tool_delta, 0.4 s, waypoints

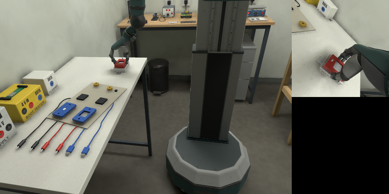R -169 438 1074, 0 100 0, -98 0 20, 52, tips 15 12 124, 21 78 125, 4 79 126. Base. Camera 1334, -4 53 85, 100 7 0

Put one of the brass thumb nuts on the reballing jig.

R500500499500500501513t500495500i500508500m500508500 B499500500
